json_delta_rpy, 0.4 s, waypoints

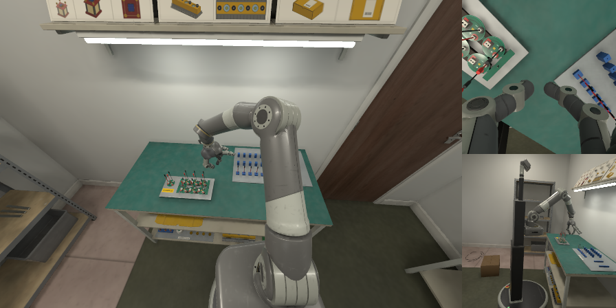R 634 168 185, 8 -11 -99, 55 -82 13, 13, tips 0 -19 176, 30 124 158, 0 17 178, -30 124 157. Base. Head -7 46. Camera 21 147 896, 69 -9 -72, -12 -99 0

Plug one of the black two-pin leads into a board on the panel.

{"arm": {"position": {"x": 17.5, "y": -83.4, "z": -26.6}, "rotation": {"roll": -0.7, "pitch": -0.7, "yaw": 24.2}, "thumb": {"thumb_x": 0.0, "thumb_y": -0.5, "thumb_z": 0.2}, "index": {"index_x": 0.0, "index_y": 0.6, "index_z": -0.6}, "middle": {"middle_x": 0.0, "middle_y": -0.5, "middle_z": -0.1}, "ring": {"ring_x": 0.0, "ring_y": 0.2, "ring_z": -0.3}}}
